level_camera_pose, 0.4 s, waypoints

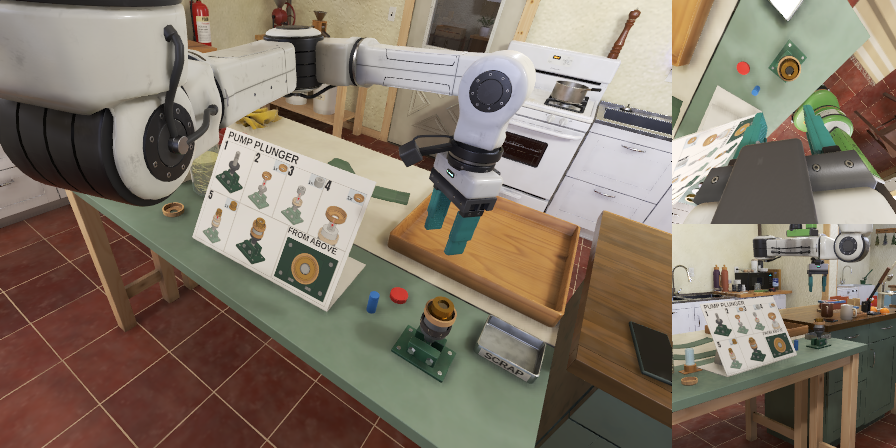R 205 314 440, 0 100 0, 27 0 -96, 54. Base. Camera 609, 6 58 81, 99 -11 0
R551579360500600500527500404054 B500500500

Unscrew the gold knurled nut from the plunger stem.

R561601357500600500479500402054
